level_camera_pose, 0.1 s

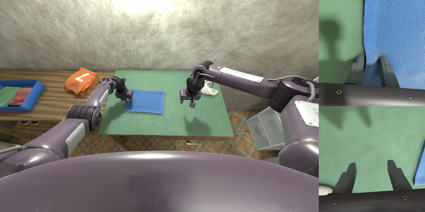R 173 646 401, 0 99 12, -100 0 1, 52. L -230 763 477, 11 99 -1, 99 -11 -8, 26. Base. Head 0 60. Camera 778, 0 87 50, 100 0 0
R543662350500599512400500501052 L443691369511599499599489492026 B500500500 E500500

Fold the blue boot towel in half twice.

L443692369511599499599489492016
